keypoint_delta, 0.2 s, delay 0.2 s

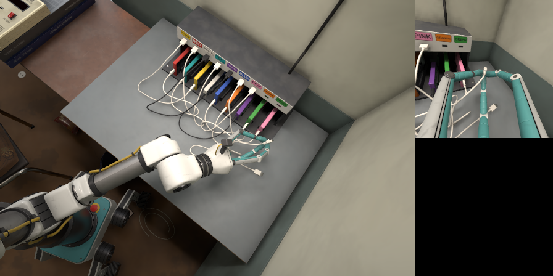R 229 711 218, 87 31 38, 31 27 -91, 1, tips 0 -8 199, 3 8 199, -5 2 198. Base. Camera 841, 8 95 31, 100 -8 0

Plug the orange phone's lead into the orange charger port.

R503502501508516467503507474t500510497i493490496m510496496 B500500500
